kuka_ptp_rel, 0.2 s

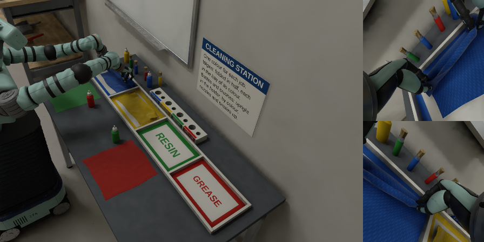R joints 127 44 -113 71 -104 53 -131, 740 -109 42, -2 6 -100, 100 -4 -3, 1, tips 9 29 105, 18 37 104, 3 49 105. L joints 92 25 -35 66 72 -109 75, 723 57 47, -10 0 -100, -99 4 10, 0, tips 13 -26 105, 18 -39 105, 3 -38 106. Torso joints 88. Base. Camera 95 -1402 1066, 47 56 -68, 80 -60 7

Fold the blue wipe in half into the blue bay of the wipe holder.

R: PTP_REL {A1 5.37, A2 2.70, A3 -0.14, A4 3.29, A5 -0.05, A6 2.64, A7 -0.44}
R: GRIP(0.0)
L: PTP_REL {A1 3.20, A2 1.33, A3 1.59, A4 3.18, A5 3.73, A6 -6.20, A7 3.82}
L: GRIP(0.3)
SET_torso({t1 -18.9})
